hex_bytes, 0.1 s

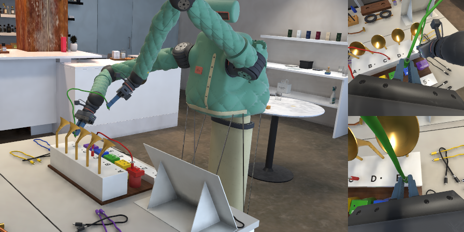R -474 599 1886, -39 77 -50, -79 0 61, 12. L -301 437 1874, -66 69 -30, -21 21 96, 12. Base. Camera 780, 2 25 97, 100 -6 0

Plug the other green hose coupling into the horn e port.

8167F7858800800800FFF7A47D0859835807853FFF800800800
